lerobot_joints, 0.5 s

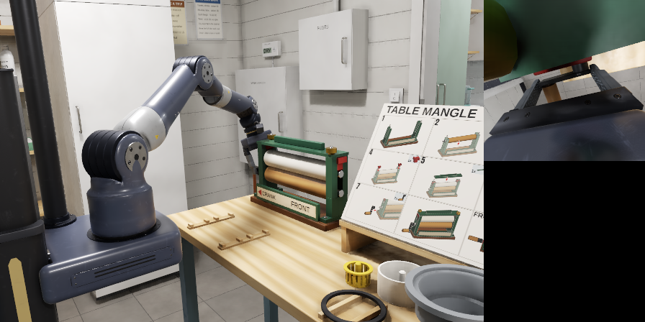R joints -29 67 40 -19 74 -54, 656 244 104, 16 -28 -95, -99 1 -17, 97. Torso joints 514. Base. Camera -180 -878 430, 53 82 -21, 83 -55 -5
{"j1.pos": -28.6, "j2.pos": 66.7, "j3.pos": 39.7, "j4.pos": -19.5, "j5.pos": 73.9, "j6.pos": -53.9, "grip.pos": 88, "t1.pos": 514.0, "forward.pos": 0.0, "left.pos": 0.0, "turn_left.pos": 0.0}

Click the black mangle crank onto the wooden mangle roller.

{"j1.pos": -29.0, "j2.pos": 66.2, "j3.pos": 39.1, "j4.pos": -19.6, "j5.pos": 75.4, "j6.pos": -54.0, "grip.pos": 100, "t1.pos": 514.1, "forward.pos": 0.0, "left.pos": 0.2, "turn_left.pos": 0.0}
